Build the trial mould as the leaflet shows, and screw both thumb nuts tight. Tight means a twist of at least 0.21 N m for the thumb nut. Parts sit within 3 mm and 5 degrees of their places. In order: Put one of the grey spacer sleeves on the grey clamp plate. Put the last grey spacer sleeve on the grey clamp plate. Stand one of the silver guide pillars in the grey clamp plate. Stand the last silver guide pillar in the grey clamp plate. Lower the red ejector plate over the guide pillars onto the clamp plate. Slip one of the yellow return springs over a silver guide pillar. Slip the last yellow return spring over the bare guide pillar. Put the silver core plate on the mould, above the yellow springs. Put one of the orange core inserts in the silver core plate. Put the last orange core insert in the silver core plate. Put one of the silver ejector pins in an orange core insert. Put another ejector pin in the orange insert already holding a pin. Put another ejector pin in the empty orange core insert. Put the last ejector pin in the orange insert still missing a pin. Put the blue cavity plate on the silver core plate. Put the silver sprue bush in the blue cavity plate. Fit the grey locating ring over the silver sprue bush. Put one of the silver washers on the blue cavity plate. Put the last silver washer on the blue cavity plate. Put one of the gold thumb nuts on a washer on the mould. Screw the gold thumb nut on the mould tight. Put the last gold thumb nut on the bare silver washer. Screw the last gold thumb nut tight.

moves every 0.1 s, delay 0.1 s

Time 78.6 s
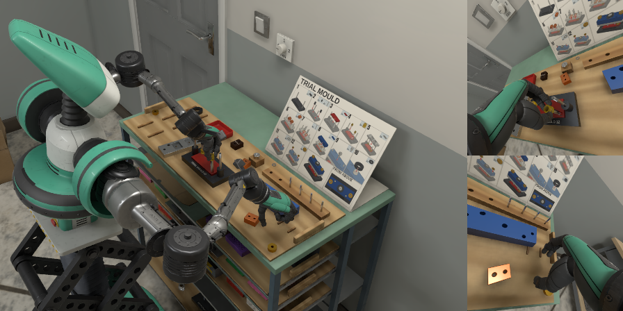C537 R533764516500600500595500530053t515513624i524581625m506581625r490540566l478539560e477703429 L485752582499600504454503411009t515467624i524442625m506444626r490457556l478458551e418695621

L500520500
L500528500
L501527500e503510498
L500522500
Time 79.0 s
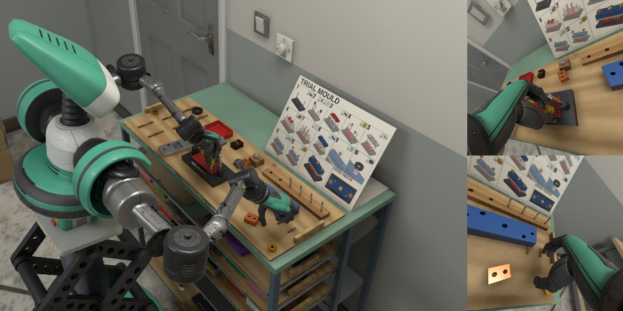C537 R532764516500600500595500530053t515513624i524581625m506581625r490540566l478539560e477703429 L485759582499600504454503411009t515467624i524442625m506444626r490457556l478458551e419699621

L500513500500500500500
L499506500
hold
hold
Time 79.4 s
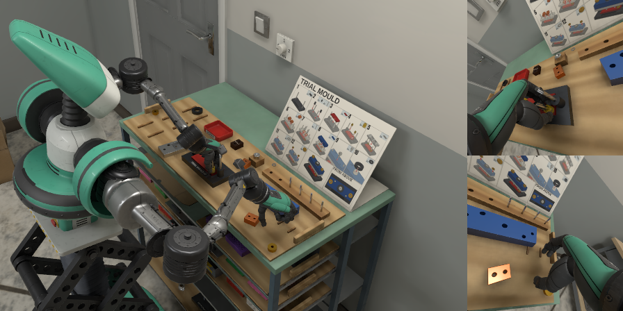C537 R533764516500600500595500530053t515513624i524581625m506581625r490540566l478539560e477703429 L485766582499600504454503411009t515467624i524442625m506444626r490457556l478458551e420701621

L500499500
hold
hold
hold
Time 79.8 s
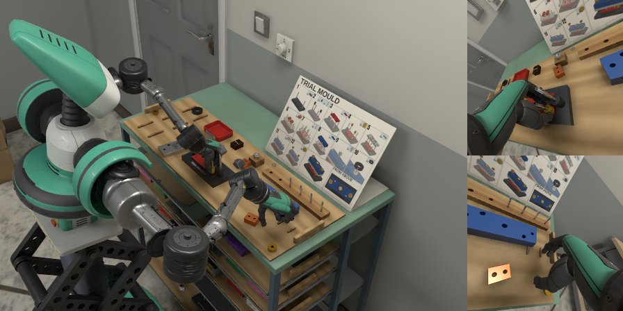C537 R533764516500600500595500530053t515513624i524581625m506581625r490540566l478539560e477703429 L485766582499600504454503411009t515467624i524442625m506444626r490457556l478458551e420701621

L500499500
hold
hold
Lt500493498
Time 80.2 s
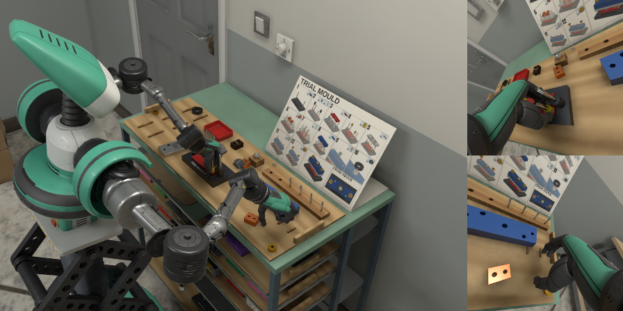C537 R533764516500600500595500530053t515513624i524581625m506581625r490540566l478539560e477703429 L485766582499600504454503411009t515467624i524442625m506444626r490457556l478458551e420701621

L500500501t500497499i499502499m500502499
Lt500501500i500499500m500499500
L499498501t500501500
L499492500t500501500i500498500m500498500
L500484500t500502500i500497500m500497500
